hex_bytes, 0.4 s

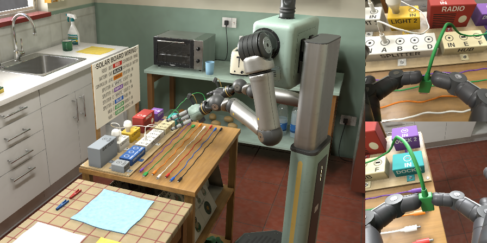R 124 808 2287, -75 52 42, 48 -2 88, 10, tips 0 -15 127, 23 78 145, 0 13 130, -23 81 144. L -9 807 2023, -74 53 42, 52 3 86, 9, tips 0 15 130, 23 -78 145, 0 -12 131, -23 -78 145. Base. Camera 947, 0 37 93, 100 -1 0

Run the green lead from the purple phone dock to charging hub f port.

8128357B67EA81C866FFF8008008008008008008008008008008008008048377F88058397AAFFF800800800800800800800800800800800800800800800
